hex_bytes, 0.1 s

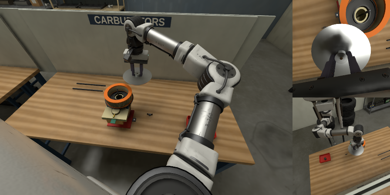R -48 379 530, -1 100 1, -99 -1 13, 31. Base. Head 26 47. Camera 633, 0 73 68, 100 0 0

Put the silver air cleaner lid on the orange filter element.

8D08D57D0800800800CE6800800800800800
